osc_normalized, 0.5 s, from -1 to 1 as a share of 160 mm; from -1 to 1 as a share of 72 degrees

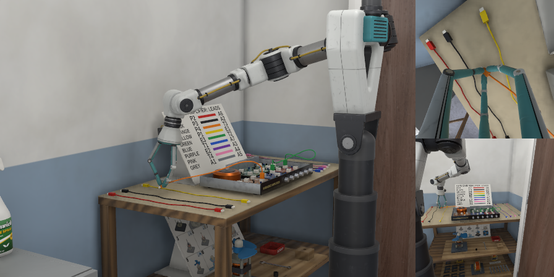R 699 0 875, 13 11 -99, -81 -56 -17, 8, tips 0 -8 197, 11 4 198, -11 4 198. Base. Camera -606 1649 1345, 55 -82 -15, -83 -56 0

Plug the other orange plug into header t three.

[0.002, 0.007, -0.091, 0.000, 0.000, 0.000, 1.00, 0.000, -0.015, 0.008, 0.027, 0.014, 0.009, -0.026, 0.020, 0.013, 0.000, 0.000, 0.000]
